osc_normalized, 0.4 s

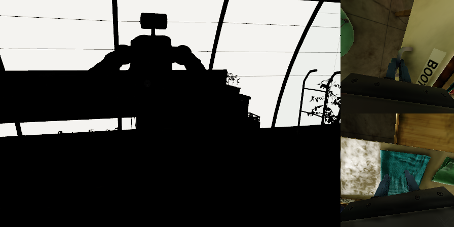R 759 -139 939, 2 -5 -100, -34 94 -5, 41. L 357 49 698, 55 0 -83, 83 0 55, 10. Base. Camera 2050 -315 1282, -95 22 -23, 22 97 1

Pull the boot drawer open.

[0.000, 0.000, 0.000, 0.000, 0.000, 0.000, 0.26, -0.043, 0.001, 0.000, -0.001, 0.036, -0.002, 0.88, 0.000, 0.000, 0.000]
